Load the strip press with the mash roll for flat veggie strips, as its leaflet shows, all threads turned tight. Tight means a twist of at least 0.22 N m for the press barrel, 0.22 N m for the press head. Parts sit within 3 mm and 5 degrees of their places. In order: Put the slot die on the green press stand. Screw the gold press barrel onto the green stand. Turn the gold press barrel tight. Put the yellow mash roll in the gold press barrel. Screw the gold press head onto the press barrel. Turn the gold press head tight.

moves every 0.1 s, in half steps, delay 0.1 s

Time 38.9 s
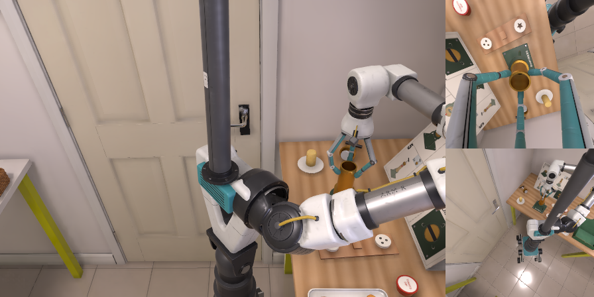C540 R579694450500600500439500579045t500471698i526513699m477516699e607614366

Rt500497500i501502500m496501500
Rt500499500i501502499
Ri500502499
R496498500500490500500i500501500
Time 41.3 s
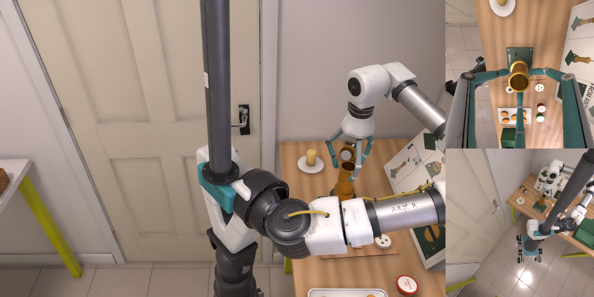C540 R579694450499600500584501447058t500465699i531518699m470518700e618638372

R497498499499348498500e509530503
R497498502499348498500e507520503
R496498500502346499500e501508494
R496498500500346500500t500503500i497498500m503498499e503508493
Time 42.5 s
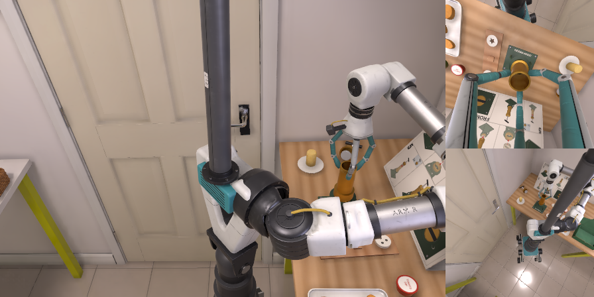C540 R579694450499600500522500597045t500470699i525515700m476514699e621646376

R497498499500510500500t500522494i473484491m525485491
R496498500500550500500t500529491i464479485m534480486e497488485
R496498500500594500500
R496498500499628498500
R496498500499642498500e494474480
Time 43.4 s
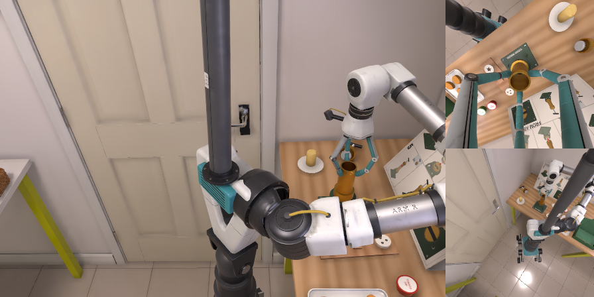C540 R579694449500600500594500534040t500473698i523514699m478512699e619640373

R497498502500652500500e490472480
R498498504500652500500
R498498504500652500500
R499498503500652500500e489472479
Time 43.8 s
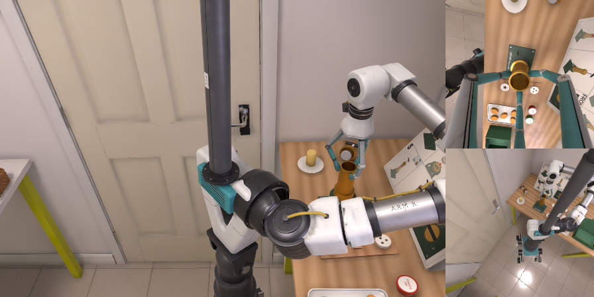C540 R579694449500600500593500463040t500473698i523514699m478512699e617635371

R499498503500652500500t500526492i467478486m534482486
R499498503500652500500
R499498503500652500500e486472483
R499498503500652500500
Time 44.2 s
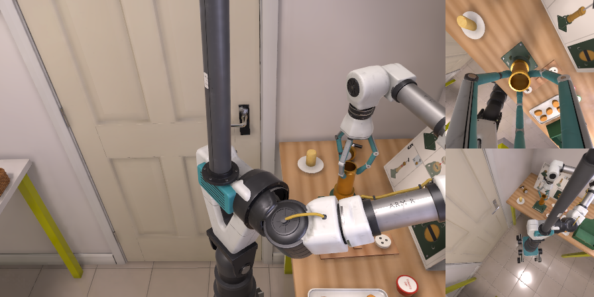C540 R579694449499600500536500407040t500473698i523514699m478513699e615630370

R501498502500652500500e483466480
R501498502500652500500
R501498502500652500500
R500498500500650500500e481466481
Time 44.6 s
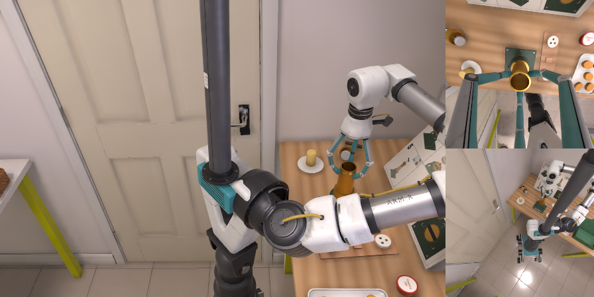C540 R579694450499600500456500410040t500473698i523514699m478513699e613625368

R500498500499650498500
R500498500499652498500
R500498500500652500500e477464486
R500498500500652500500
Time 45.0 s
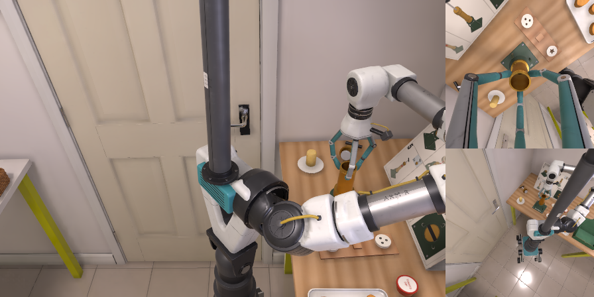C540 R579695450500600500402500481040t500474698i523514699m479513699e610619367

R499498498500652500500
R499498498500642500500t500518495i476484491m523486491
R499498498500608500500t500505499i493496498m507496498e479472490
R497498499500568500500t500499500i501500500m499500500
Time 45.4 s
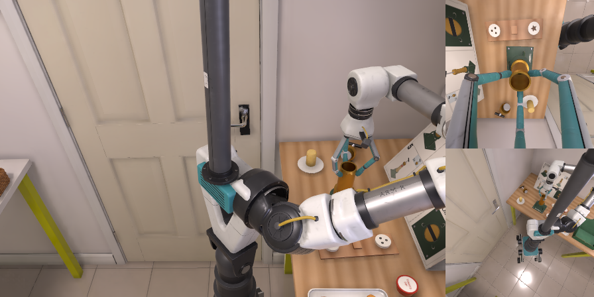C540 R579695450500600500419500559040t500473698i524514699m479514699e606613365

Rt500499500i501501500m499500500
Rt500498500i501501500m499500500
Rt500498500i501501500m498500500
Rt500494500i505503500m493503500
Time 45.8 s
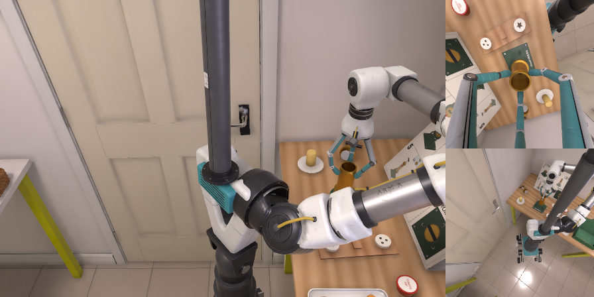C540 R579695450500600500440499580045t500471698i526515699m477515699e604610365

Rt500494501i504502500m493503500
Rt500496501
R497498499500490500500m498500500
R497498499500450500500
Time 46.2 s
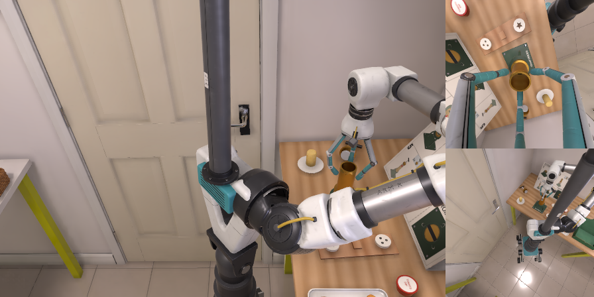C540 R579695450500600500440499580057t500465699i530518699m470518699e604610365

R497498499500406500500
R497498502500372500500e525538503
R497498502499356498500
R497498502501350497500
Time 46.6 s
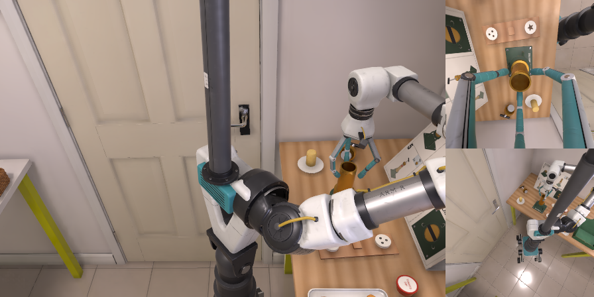C540 R579695449499600500414499551058t500465699i530518699m469518699e607614365

R497498499502348499500
R497498499500348500500e523542499
R498498501500348500500
R497498502500348500500
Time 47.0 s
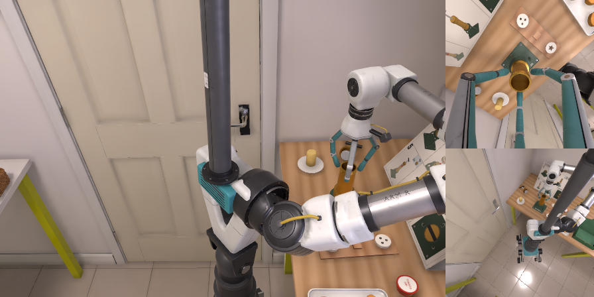C540 R579695449499600500404500472058t500465699i530518699m469518699e611620367

R497498502502348499500e518538503
R497498499502348499500
R497498499502348499500
R496498500500348500500e517538504
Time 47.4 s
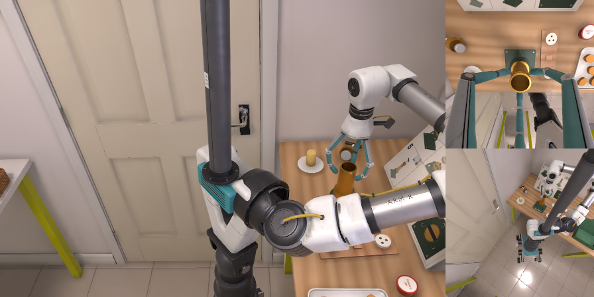C540 R579695450499600500447500415058t500465699i530518699m469518699e613626368

R497498502500348500500
R496498500500348500500
R496498500502348499500e512534504
R497498499502346499500
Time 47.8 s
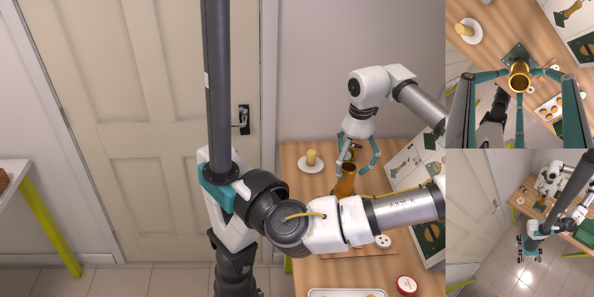C540 R579695450499600500537500407058t500465699i530518699m469518699e616631370

R497498499502346499500
R497498499500348500500e512536504
R497498499499348498500
R497498502499348498500e510530508
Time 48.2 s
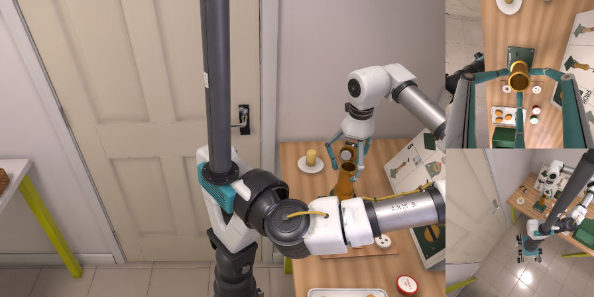C540 R579695450499600500594501465058t500465699i530518699m469518699e618637371

R496498500500348500500
R497498502500348500500e509532506
R497498499500348500500t500503500i497498500m502499500
R496498500502346499500t500505500i496497500m504498500e506530506
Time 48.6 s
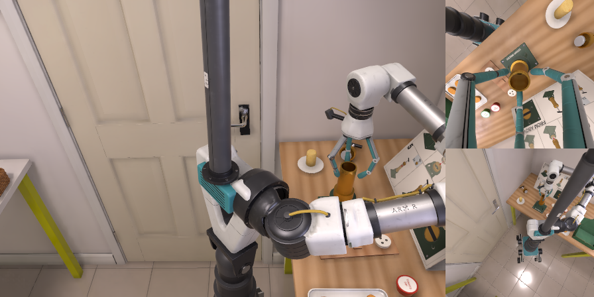C540 R579695450500600500589500546058t500465699i530518699m469518699e619641374

R496498500500358500500t500505500i496497500
R496498500500398500500t500505500i496498500m504498500
R497498502500442500500t500505500i496498500m503498500
Rt500505500i496498500m503498500
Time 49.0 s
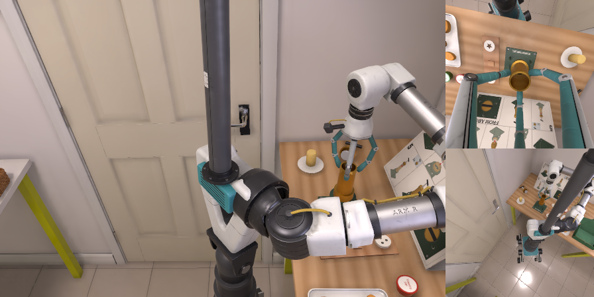C540 R579695450499600500532500595047t500471699i526515699m473516699e620646375

Rt500499500i500499500m503498501
Ri501500500m504498501
Rt500508498i491494497m508496498
R497500499500510500500t500521494i477487492m519489493
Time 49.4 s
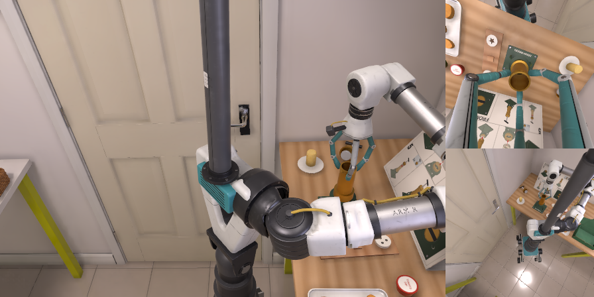C540 R579694450499600500522500598045t500470700i525515700m476514700e621646376

R497498499500550500500t500530490i466480486m531482486
R497498499500596500500t500530490i465479486m532480486e495484484
R497498502499628498500t500528491
R497498502499644498500m530478486e494472480
